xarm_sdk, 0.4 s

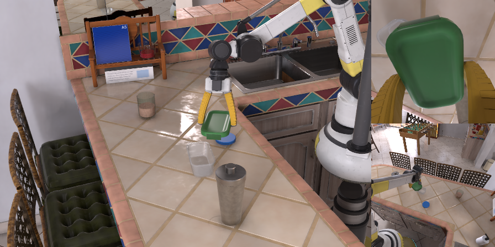R 434 408 179, -9 32 -94, -96 -26 0, 94. Camera -186 1740 1001, 43 -76 -48, -88 -46 -5
arm.set_servo_cartesian([434.0, 408.4, 179.1, 179.7, 19.2, -74.8])
arm.set_gripper_position(718)

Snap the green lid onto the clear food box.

arm.set_servo_cartesian([474.5, 427.2, 122.3, 179.9, 19.4, -55.9])
arm.set_gripper_position(643)
